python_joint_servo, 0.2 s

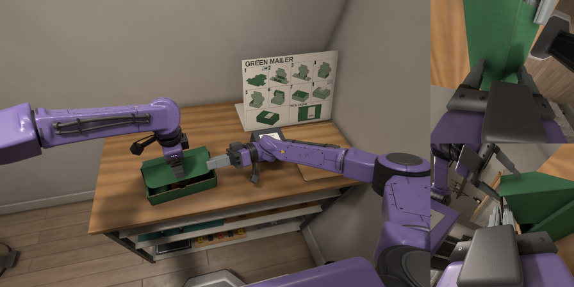R joints 62 51 85 88 19 -69 -62, 466 -72 925, -10 99 0, 75 8 -66, 10. L joints 108 18 63 94 -50 -81 7, 486 31 934, 0 0 -100, -100 -10 0, 73. Torso joints 768. Base. Head -12 52. Camera 123 -16 1477, 60 -13 -79, -21 -98 0
right.servo_j([1.076, 0.893, 1.491, 1.531, 0.324, -1.198, -1.082])
right.gripper.move(0.010)
left.servo_j([1.877, 0.320, 1.100, 1.635, -0.877, -1.416, 0.119])
left.gripper.move(0.073)
torso.move(0.768)
base.move(0.000, 0.000, 0.000)
head.move(-0.211, 0.908)

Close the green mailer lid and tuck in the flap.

right.servo_j([1.107, 0.933, 1.480, 1.493, 0.331, -1.279, -1.027])
left.servo_j([1.877, 0.320, 1.097, 1.637, -0.883, -1.413, 0.122])
